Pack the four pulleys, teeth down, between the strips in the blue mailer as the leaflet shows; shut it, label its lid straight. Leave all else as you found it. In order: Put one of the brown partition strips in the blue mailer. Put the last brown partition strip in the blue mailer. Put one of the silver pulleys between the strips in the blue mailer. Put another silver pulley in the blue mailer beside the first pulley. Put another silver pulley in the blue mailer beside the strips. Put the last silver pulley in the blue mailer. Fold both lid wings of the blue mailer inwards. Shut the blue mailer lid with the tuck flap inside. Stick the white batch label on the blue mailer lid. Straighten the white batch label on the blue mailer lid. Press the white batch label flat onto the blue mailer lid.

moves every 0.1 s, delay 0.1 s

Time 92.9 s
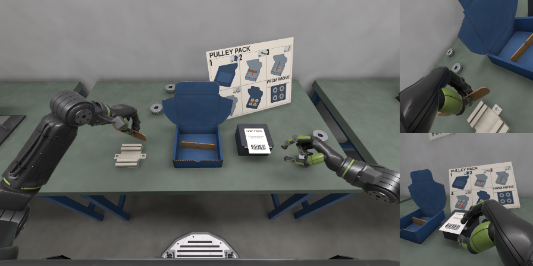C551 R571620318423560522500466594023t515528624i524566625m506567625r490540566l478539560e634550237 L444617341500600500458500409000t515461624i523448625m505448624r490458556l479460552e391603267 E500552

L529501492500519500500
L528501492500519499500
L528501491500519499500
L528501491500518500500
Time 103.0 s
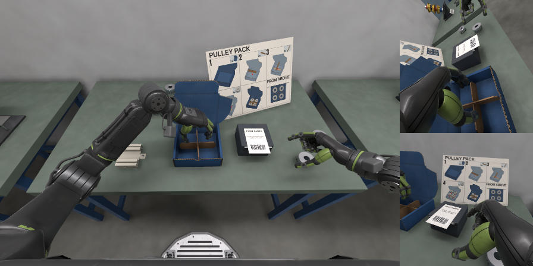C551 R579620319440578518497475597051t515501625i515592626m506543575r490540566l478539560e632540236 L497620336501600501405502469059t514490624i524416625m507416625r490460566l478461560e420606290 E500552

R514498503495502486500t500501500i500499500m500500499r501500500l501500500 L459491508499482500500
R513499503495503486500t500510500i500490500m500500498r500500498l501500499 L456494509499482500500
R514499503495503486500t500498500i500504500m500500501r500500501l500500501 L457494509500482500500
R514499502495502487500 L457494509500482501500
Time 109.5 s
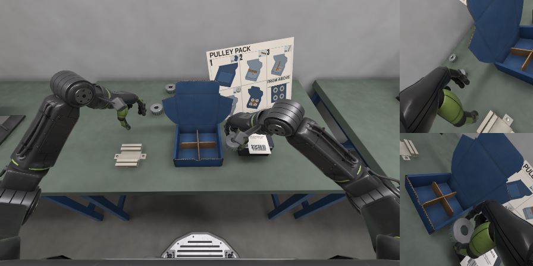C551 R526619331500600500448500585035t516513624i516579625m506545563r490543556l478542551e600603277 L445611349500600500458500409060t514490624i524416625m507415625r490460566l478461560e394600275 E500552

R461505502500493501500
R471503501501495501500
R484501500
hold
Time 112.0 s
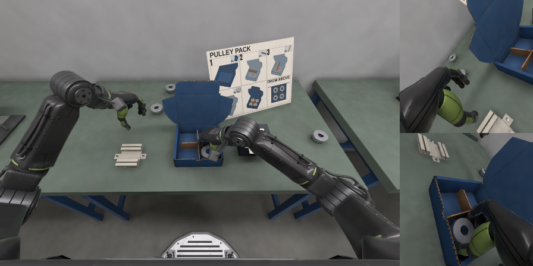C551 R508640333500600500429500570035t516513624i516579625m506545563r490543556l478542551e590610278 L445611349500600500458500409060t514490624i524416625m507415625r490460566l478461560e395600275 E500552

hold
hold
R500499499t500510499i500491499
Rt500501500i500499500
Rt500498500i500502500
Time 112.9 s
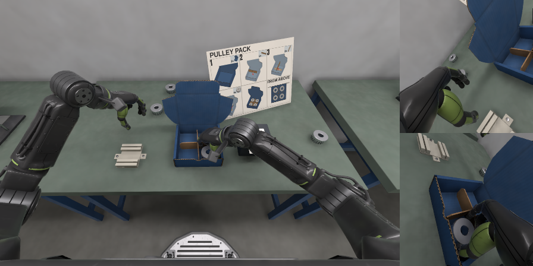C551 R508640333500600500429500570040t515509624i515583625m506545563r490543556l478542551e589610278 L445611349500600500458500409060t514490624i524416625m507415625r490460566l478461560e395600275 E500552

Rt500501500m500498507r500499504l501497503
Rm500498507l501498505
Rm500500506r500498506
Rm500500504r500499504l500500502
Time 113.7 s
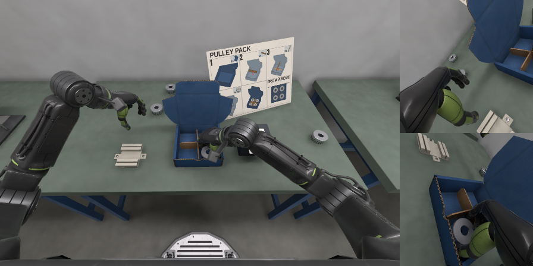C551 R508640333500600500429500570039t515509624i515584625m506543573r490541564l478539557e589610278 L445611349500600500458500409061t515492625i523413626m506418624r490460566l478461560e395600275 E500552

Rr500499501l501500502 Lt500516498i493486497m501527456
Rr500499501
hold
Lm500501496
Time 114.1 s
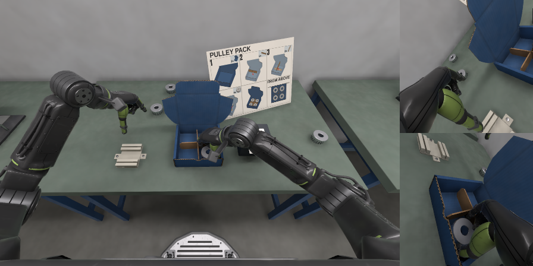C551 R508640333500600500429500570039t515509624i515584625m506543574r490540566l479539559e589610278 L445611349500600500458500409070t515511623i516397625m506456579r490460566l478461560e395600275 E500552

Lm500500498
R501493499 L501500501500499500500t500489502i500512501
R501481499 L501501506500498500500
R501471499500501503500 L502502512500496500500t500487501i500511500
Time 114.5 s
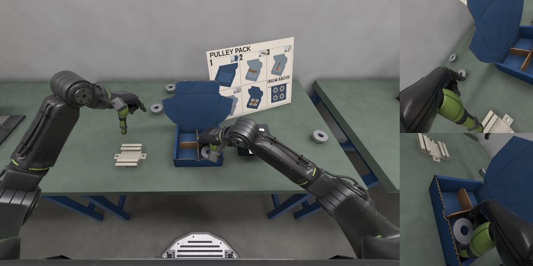C551 R508639333500600500429500570039t515509624i515584625m506544574r490540566l479539559e590610278 L445611349500600500459500409067t515510624i515399625m506456574r490460566l478461560e395600275 E500552

R501466499500504507500 L502503517500495500500t500495500i500501500r500500499
R504466500499507511500 L503504520501494501500t500499499i500500499r500501500
R508467500499508514500 L504505522501494501500t500501500i500501500r500501500
R515472500499509515500 L503504524500493500500t500492500i501511500m500500498r500500499l500499499
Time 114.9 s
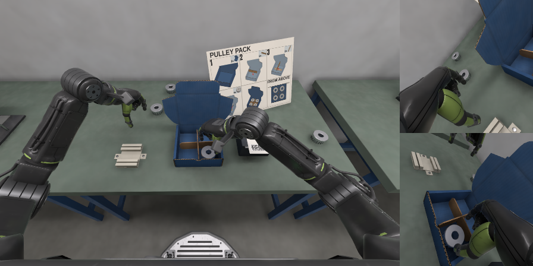C551 R509626333491600500433494574039t515509624i515584625m506544574r490540566l479539559e591608279 L445613356500600500465500406051t515499625i515409626m506456574r490460566l478461560e399600280 E500552

R524478501499509515500 L503505525500493500500t500497500i500501500m500501500r500499500l501500500
R531484503500509515500 L503505525501493500500t500493500i500506500m500500499r500499499l501500499
R535488504500509515500 L503505525501493500500t500502500i500494500m500500501r500500501l500500501
R537490504499509515500 L503505525501492500500i500496500
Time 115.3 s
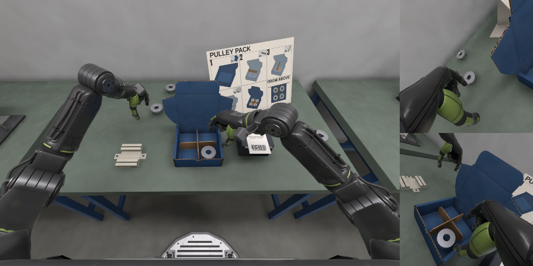C551 R517616334469595502447481582039t515509624i515584625m506544574r490540566l479539559e600608271 L447616367500600499475499403044t515494625i515414625m506457574r490460566l479461559e405600286 E500552

R538490503499509515500 L503506525501492500500
R537491503500509515500 L503506525501493500500
R536491504500509515500 L502505524500493501500
R536491504499509514500 L502505524500493501500
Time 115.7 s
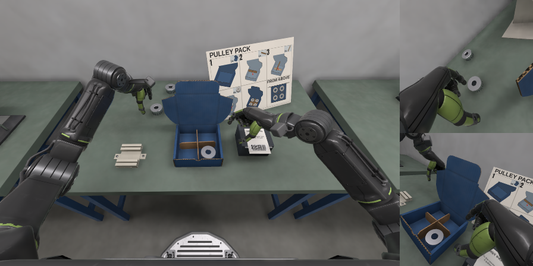C551 R532612336449586507464471589039t515509624i515584625m506544574r490540566l479539559e611605256 L448619379500600500486500401048t515496625i515410626m506456574r490460566l478461560e412598292 E500552

R537491504499509515500 L502505524501493500500
R536491504500509515500 L501505522501494500500
R536491503499509515500 L501504518501495500500
R531491503499508513500 L501502513501496500500
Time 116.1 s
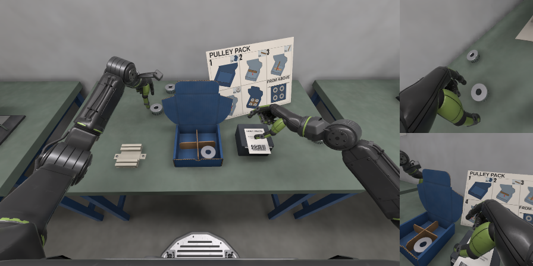C551 R548608338432572514484466593039t515509624i515584625m506544574r490540566l479539559e618602243 L449621389500600499496499400048t515496625i515410626m506456574r490460566l478461560e419595298 E500552

R525493502500507510500 L500501509501497500500
R515495501500504507500 L500500505500498500500
R506497500 L499500501
hold
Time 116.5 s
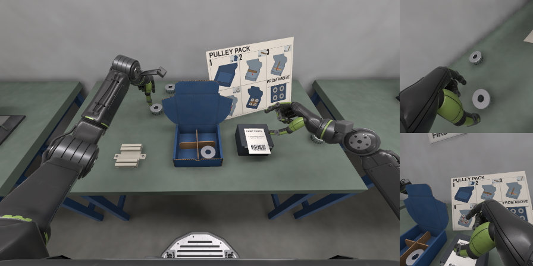C551 R559605340423561521499466594039t515509624i515584625m506544574r490540566l479539559e618601236 L449622394500600499501499400048t515496625i515410626m506456574r490460566l478461560e423593301 E500552

hold
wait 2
R498499498
R497499498
hold
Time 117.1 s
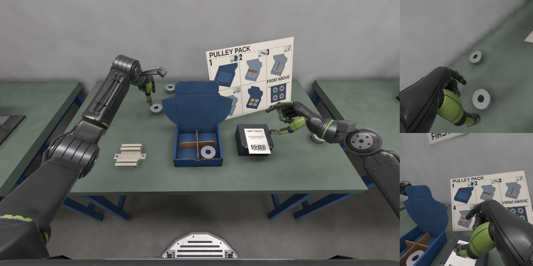C551 R559605340423560521499466594039t515509624i515584625m506544574r490540566l479539559e618602236 L449622394500600500501500400048t515496625i515410626m506456574r490460566l478461560e423593301 E500552

R498499499
hold
hold
L499510502
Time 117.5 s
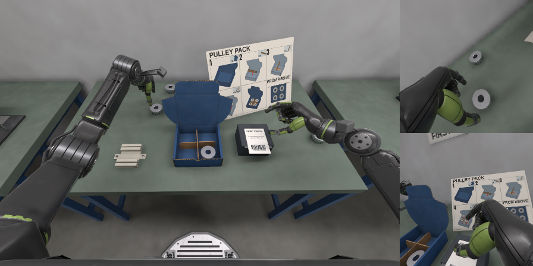C551 R558605339423561521499466594039t515509624i515584625m506544574r490540566l479539559e618602236 L449622394500600500501500400048t515496625i515410626m506456574r490460566l478461560e423593301 E500552

L499522505
L500526505
L500523503
L499520501
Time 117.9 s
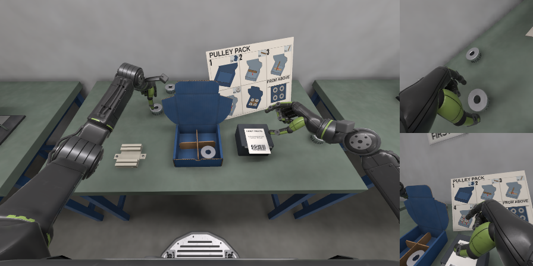C551 R558605339423561521499466594039t515509624i515584625m506544574r490540566l479539559e618602236 L449631397500600499501499400048t515496625i515410626m506456574r490460566l478461560e425594301 E500552

L499518500
L499516499
L499515499
L499509499
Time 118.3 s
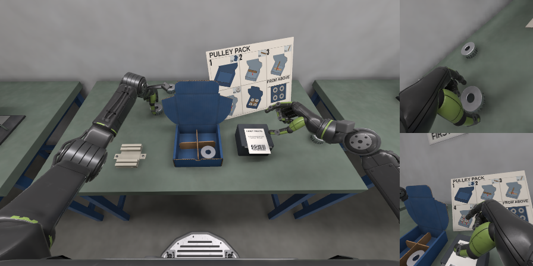C551 R558605339423560521499466594039t515509624i515584625m506544574r490540566l479539559e618602236 L449639397500600499501499400048t515496625i515410626m506456574r490460566l478461560e427596300 E500552

L499503499
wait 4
L499498499
hold
hold
hold
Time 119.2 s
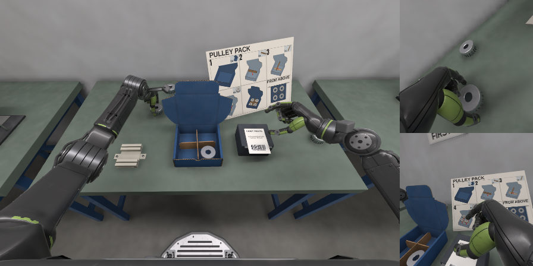C551 R558605339423561521499466594039t515509624i515584625m506544574r490540566l479539559e618602236 L449641397500600500501500400048t515496625i515410626m506456574r490460566l478461560e427597300 E500552

Lt500490500i500511500
hold
Lt500491500i500511500
Lt500498500i499500500
Lt500497499i500506499m500500499r500500499l501500499
Lt500490499i501512499m500500497r500500497l501500497
Lt501485498i502518497
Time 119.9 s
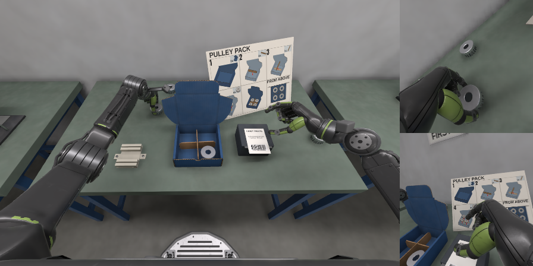C551 R558605339423561521499466594039t515509624i515584625m506544574r490540566l479539559e618602236 L449641397500600500501500400036t515489625i515419626m506456574r490460566l478461560e427596300 E500552

Li502516498m500500497r500500497l501500497
Lt501481498i502518497m500500497r500500497l501500497
Lm500500497r500500497
Lm500500497r500500497l500500498
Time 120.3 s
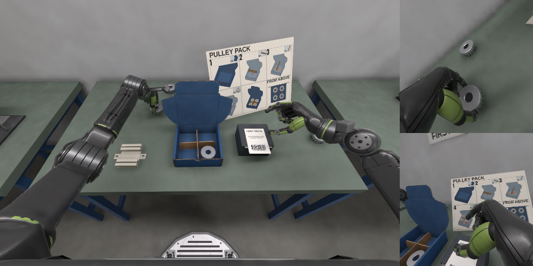C551 R558605339423561521499466594039t515509624i515584625m506544574r490540566l479539559e618602236 L449641397500600500501500400035t515489624i515421625m506456570r490460562l479461556e427597300 E500552

Lm500500497r500500497l500500498
hold
L499491499501501500500m500500497r500499497l500499498
L499477499501504500500
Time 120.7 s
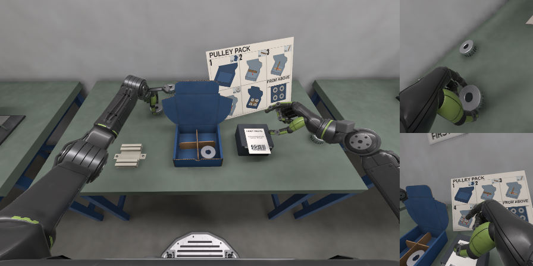C551 R558605339423561521499466594039t515509624i515584625m506544574r490540566l479539559e618602236 L449641397500600499501499400035t515488625i515421625m506456566r491460559l479461553e427597300 E500552

L499466495500507500500
L500460487500508500500m500499498r499499499l500499499
L501466475500508500500
L503478462501508500500
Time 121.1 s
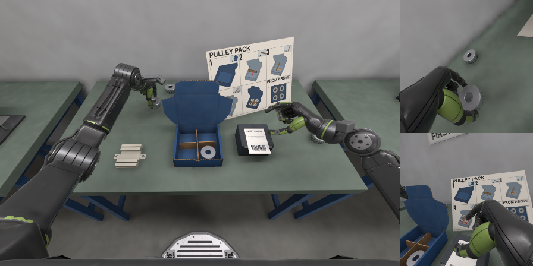C551 R558605339423560521499466594039t515509624i515584625m506544574r490540566l479539559e618602236 L449627393499600501491501400035t515488625i515421625m506456564r490459557l479459552e423595299 E500552

L505490453501508499500r500498499l500499499
L506498450500507499500
L507501449500507499500e476516471
L508501449500506500500
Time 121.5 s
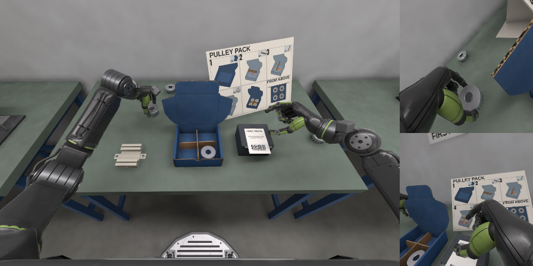C551 R558605339423561521498466594039t515509624i515584625m506544574r490540566l479539559e618602237 L452623374500600502480502402035t515488625i515421625m506455563r490457556l478458551e413602289 E500552

L510501449500507500500
L513499451500508499500
L520497454499510499500
L528495459499511500500
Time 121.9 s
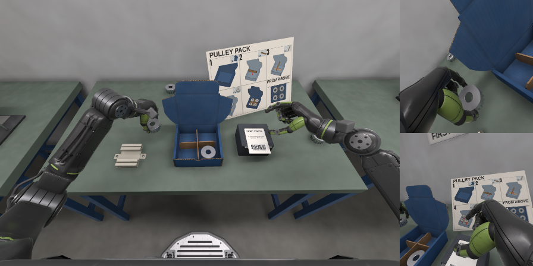C551 R558605340423561521498466594039t515509624i515584625m506544574r490540566l479539559e618602237 L457623353501600504469504405035t515488625i515421625m506455563r490457556l478458551e404608277 E500552

L536495467499512500500
L543497475498512500500
L547498481498512500500
L548499484498511500500
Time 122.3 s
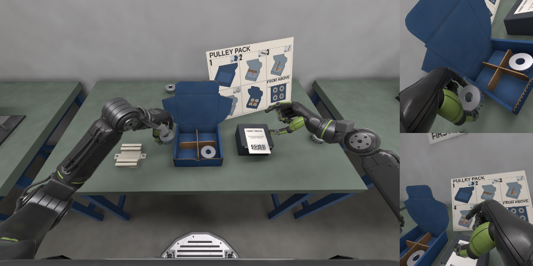C551 R558605340423561521499466594039t515509624i515584625m506544574r490540566l479539559e618602237 L473622340501600502453502412035t515488625i515421625m506455563r490457556l478458551e407610277 E500552

L542500485499510501500
L532500485499508500500
L519499488499505500500
L508499494
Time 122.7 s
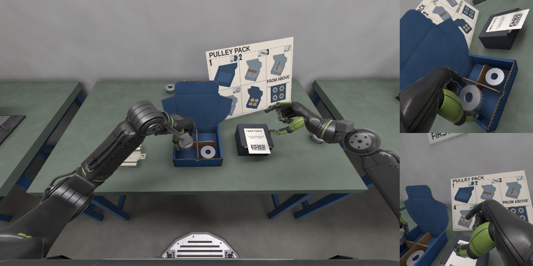C551 R558605340423560521499466594039t515509624i515584625m506544574r490540566l479539559e618602237 L489622333500600500441500419035t515488625i515421625m506455563r490457556l478458551e416612282 E500552

hold
L498499499500500499500
hold
L499498499
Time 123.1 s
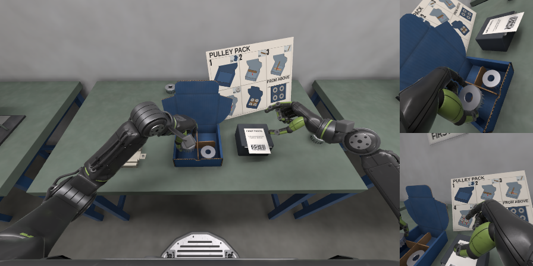C551 R558605340423561521499466594039t515509624i515584625m506544574r490540566l479539559e618602237 L490622333500600500441500420035t515488625i515421625m506455563r490457556l478458551e418612282 E500552

L499503499500503500500
L499511500500507500500
L499517499500509500500t502481497i501518497
L499518499500509500500
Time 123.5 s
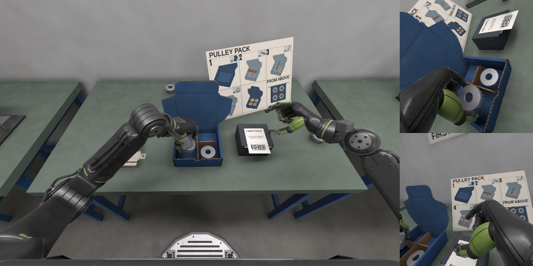C551 R558605340423561521499466594039t515509624i515584625m506544574r490540566l479539559e618602237 L490626333500600500435500424035t515488625i515421625m506455563r490457556l478458551e417613281 E500552

L499518499500506500500
L499519500
L499517499
L499515499
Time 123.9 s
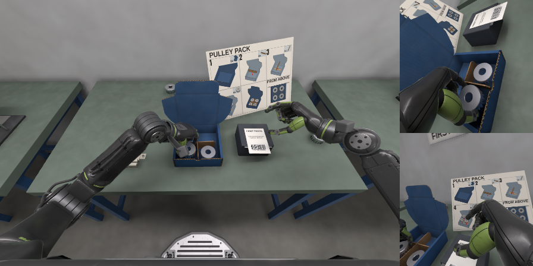C551 R558605340423561521499466594039t515509624i515584625m506544574r490540566l479539559e618602237 L490634333500600499430499429035t516488624i515421625m506455563r490457556l478458551e415614278 E500552

L499512499
L499510499
L499507499
hold
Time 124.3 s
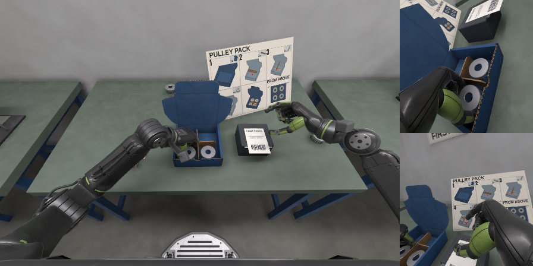C551 R558605340423561521499466594039t515509624i515584625m506544574r490540566l479539559e618602237 L490640333500600499430499429035t516488624i515421625m506455563r490457556l478458551e414616275 E500552

Lt500482498
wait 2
Lt500491499i501509499
Lt501500500i500500501
Lt500502500i500498500
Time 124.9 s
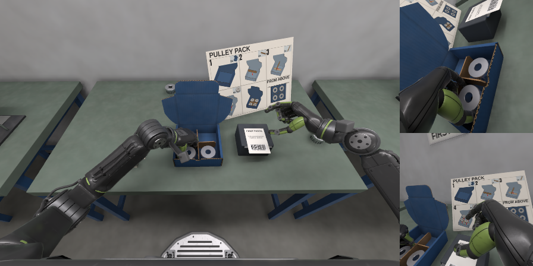C551 R558605340423561521499466594039t515509624i515584625m506544574r490540566l479539559e618602237 L490640333500600500430499428035t516488624i514421625m506455563r490457556l478458551e414616275 E500552

Lt500504500i500496500
L499500499
hold
Lt500499500i500498500m500501504r500501502l500501501
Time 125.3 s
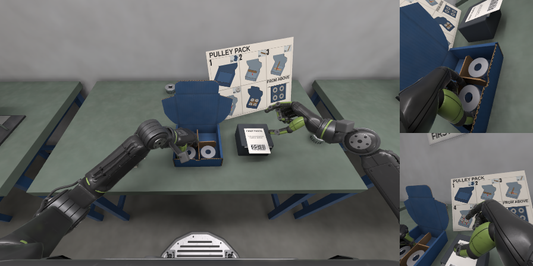C551 R558605340423560521499466594039t515509624i515584625m506544574r490540566l479539559e618602237 L490640333500600500430499429041t516492624i514417625m506455563r490457556l478458551e414616275 E500552

Lm500500506r500503503l501503503
Lm500502507r500502506l500501504
Lt499499500m500500506r500501504l500501503
Lm500500505r500500503l501501506
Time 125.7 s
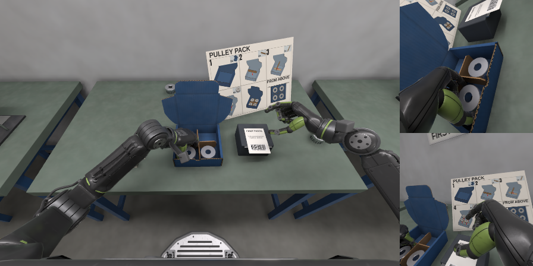C551 R558605340423560521499466594039t515509624i515584625m506544574r490540566l479539559e618602237 L490641333500600500430499429040t516491624i514416625m506456569r490460559l478460553e414616275 E500552

L499492499i501500500r500500502
L499479499m500500502r500500502
L499468500501497500500r500500502
L499461499500494500500r500500502
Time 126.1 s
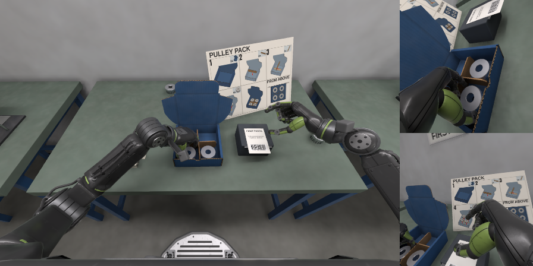C551 R558605340423561521499466594039t515509624i515584625m506544574r490540566l479539559e618602237 L490637333500600500430500428040t515491624i515416625m506456573r490459563l479461559e414615276 E500552

L491463502500490499500r500500502
L475471508500487499500r500500502
L461484513500485499500
L453495517501485499500
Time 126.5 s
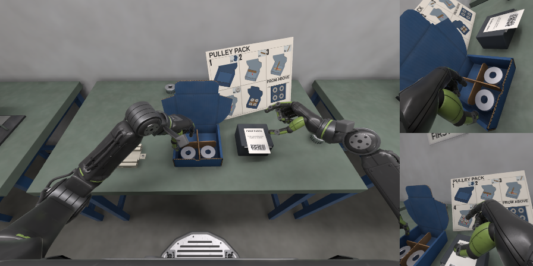C551 R558605340423560521499466594039t515509624i515584625m506544574r490540566l479539559e618602237 L485622335501600500441500419040t515491624i515416625m506456574r490460565l479461559e414612281 E500552

L451502520501486499500
L451503522501486499500
L452501525500486499500
L454500528500486499500
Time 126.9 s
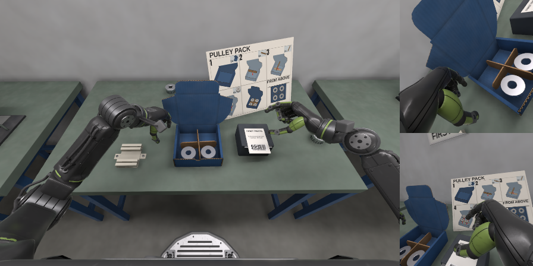C551 R558605340423561521498466594039t515509624i515584625m506544574r490540566l479539559e618602237 L466622344502600501460502408040t515491624i515416625m506456574r490460566l479461559e405609276 E500552

L457499532500485500500
L460498535500485500500
L462497538500485500500
L464497539500486501500
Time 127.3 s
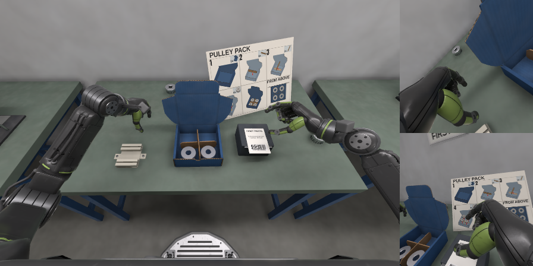C551 R558605340423561521499466594039t515509624i515584625m506544574r490540566l479539559e618602237 L447622358503600501481502402040t515491624i515416625m506456574r490460566l479461559e402606277 E500552

L466498540500486501500
L468499541500486501500
L468499542500486502500
L468499542500486502500
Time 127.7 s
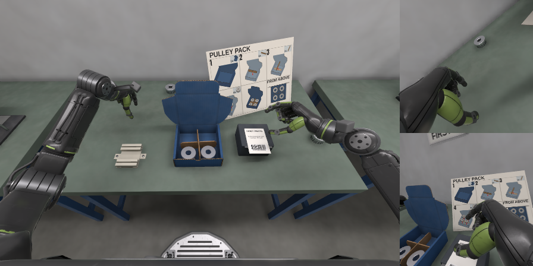C551 R558605340423561521499466594039t515509624i515584625m506544574r490540566l479539559e618602237 L432622376502600500502500400040t515491624i515416625m506456574r490460566l479461559e405601286 E500552

L471499537500488501500
L476499529500490501500
L484499518501493501500
L494499507
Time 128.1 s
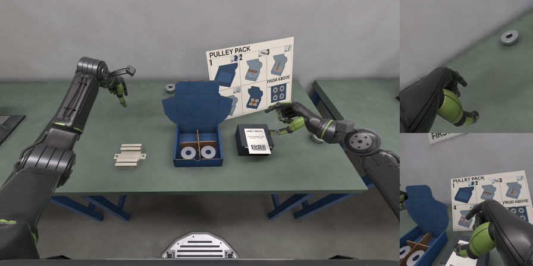C551 R558605340423561521499466594039t515509624i515584625m506544574r490540566l479539559e618602236 L419622392501600499520499402040t515491624i515416625m506456574r490460566l479461559e411592296 E500552

hold
hold
hold
hold
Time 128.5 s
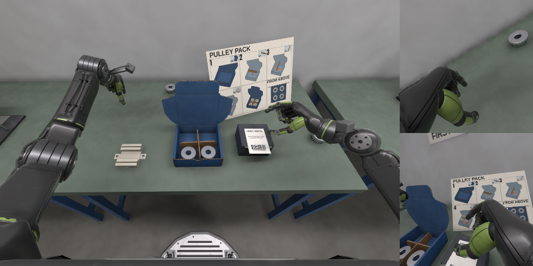C551 R558605339423561521499466594039t515509624i515584625m506544574r490540566l479539559e618602237 L418622394500600500523500403040t515491624i515416625m506456574r490460566l479461559e412591297 E500552

hold
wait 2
B503500496
B513500485
L500500501 B527499469
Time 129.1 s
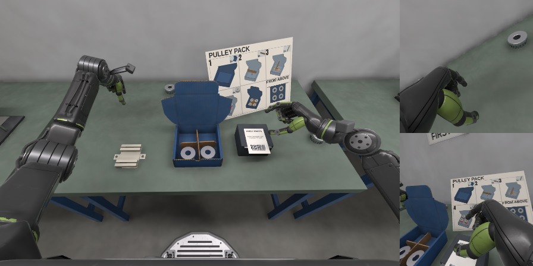C551 R558605340423561521498466594039t515509624i515584625m506544574r490540566l479539559e618602238 L418622395500600500523500403040t515491624i515416625m506456574r490460566l479461559e412591297 E500552

L501502504 B538497456
B544497449
B545497449
B539497456
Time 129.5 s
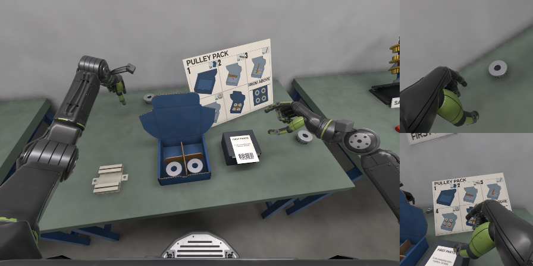C551 R559605340423561521499466594039t515509624i515584625m506544574r490540566l479539559e618602236 L418622395500600500523500403040t515491624i515416625m506456574r490460566l479461559e411591293 E500552

B528498468
B513499483
hold
hold
